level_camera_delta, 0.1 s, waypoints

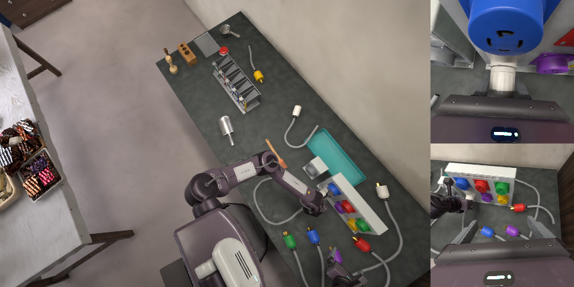R 385 1112 -168, 46 74 48, 72 0 -69, 110. L 381 1333 110, 44 84 32, 53 5 -85, 49. Base. Camera 1393, -13 94 30, 99 13 0

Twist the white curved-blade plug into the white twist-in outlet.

R502501501501500501500 L504498504502498498490 B501500500
